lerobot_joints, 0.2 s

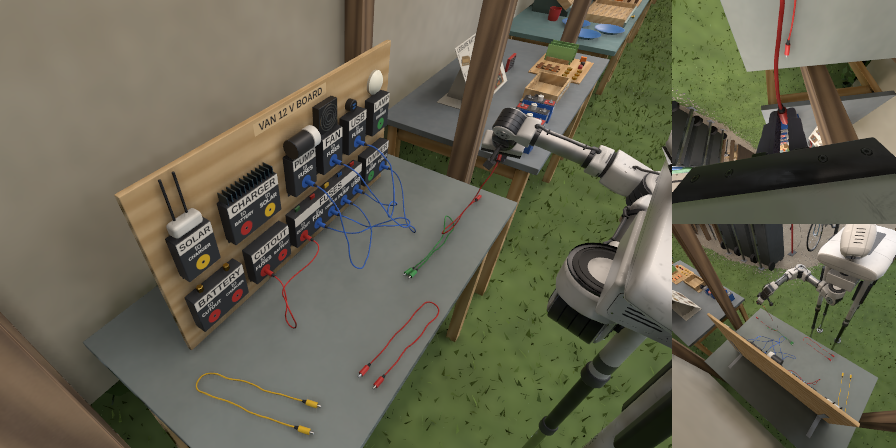R joints 103 98 -81 103 64 -90 78, 581 -509 217, 12 -57 -81, 98 20 0, 11. Torso joints 665. Base. Camera 328 646 946, 45 -58 -68, -80 -60 -1
{"j1.pos": 102.5, "j2.pos": 97.6, "j3.pos": -80.9, "j4.pos": 102.7, "j5.pos": 64.5, "j6.pos": -89.8, "j7.pos": 77.7, "grip.pos": 10, "t1.pos": 664.6, "forward.pos": 0.0, "left.pos": 0.0, "turn_left.pos": 0.0}

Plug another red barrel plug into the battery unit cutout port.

{"j1.pos": 103.6, "j2.pos": 101.7, "j3.pos": -75.4, "j4.pos": 103.0, "j5.pos": 68.1, "j6.pos": -89.7, "j7.pos": 71.6, "grip.pos": 0, "t1.pos": 664.6, "forward.pos": 0.0, "left.pos": 0.0, "turn_left.pos": 0.0}
